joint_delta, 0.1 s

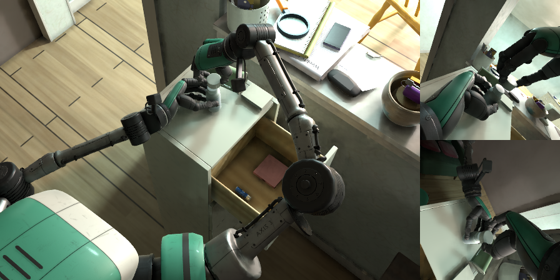R joints -28 127 38 84 144 -69 -64, 503 -295 318, 18 -12 -98, 28 96 -7, 26, tips 16 26 124, 23 68 126, 5 65 125, -10 43 56, -22 42 51. L joints 71 2 -73 85 22 -35 126, 501 -293 246, 0 -96 -27, -100 0 0, 28, tips 15 -25 124, 21 -67 125, 4 -68 125, -13 -67 122, -28 -64 109. Torso joints 357. Camera -207 -237 1274, 49 -3 -87, -7 -100 0

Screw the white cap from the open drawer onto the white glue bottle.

R476517506472524479504485t503537484i497478492m500484493r500500500l501500500 L499499500499500501500485t500465486i499520493m500510496r501506498l500500500
